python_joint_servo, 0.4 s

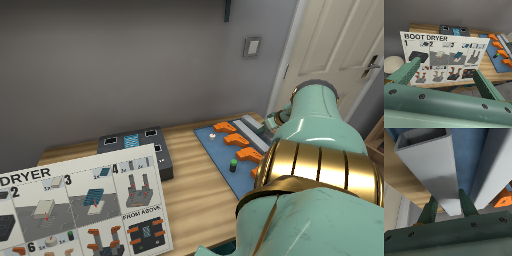R joints -2 91 -76 41 -127 -44 -76, 182 -861 34, 47 -32 -82, 56 83 0, 43. L joints 87 45 -55 139 97 -82 -116, 397 38 365, 45 -69 -57, -83 -56 3, 110. Torso joints 328. Base. Head -58 36. Camera 115 -75 560, 42 -69 -59, -85 -52 0
right.servo_j([-0.034, 1.597, -1.328, 0.717, -2.220, -0.761, -1.327])
right.gripper.move(0.043)
left.servo_j([1.525, 0.780, -0.964, 2.432, 1.690, -1.423, -2.029])
left.gripper.move(0.110)
torso.move(0.328)
base.move(0.000, 0.000, 0.000)
head.move(-1.018, 0.630)

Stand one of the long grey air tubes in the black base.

right.servo_j([-0.035, 1.896, -1.331, 1.122, -2.081, -0.619, -1.358])
right.gripper.move(0.033)
